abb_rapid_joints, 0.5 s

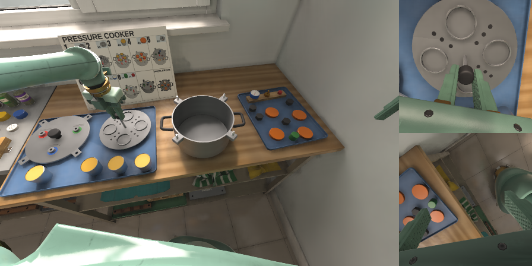R joints 87 77 -63 113 -135 132 77, 419 -400 1029, 0 1 -100, -100 -1 0, 110. L joints 99 60 -105 93 115 -87 56, 510 371 875, 2 -1 -100, -3 -100 1, 21. Torso joints 290. Base. Head 8 54. Camera 158 10 1315, 58 8 -81, 14 -99 0
T_ROB_R: MoveAbsJ [87.3,76.8,-63.3,112.7,-134.7,131.9,77.1], vmax, fine, tool0;
T_ROB_R: g_MoveTo 110.0;
T_ROB_L: MoveAbsJ [99.1,60.3,-105.3,92.8,114.8,-87.3,56.4], vmax, fine, tool0;
T_ROB_L: g_MoveTo 21.0;
Set_torso [289.9];
Set_base [0.0,0.0,0.0];
Set_head [8.1,54.1];

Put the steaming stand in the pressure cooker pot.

T_ROB_R: MoveAbsJ [87.2,76.9,-63.3,112.7,-134.7,131.7,77.1], vmax, fine, tool0;
T_ROB_L: MoveAbsJ [111.0,59.3,-105.6,96.9,125.9,-99.6,64.7], vmax, fine, tool0;
T_ROB_L: g_MoveTo 0.0;
Set_base [0.0,-0.1,0.0];
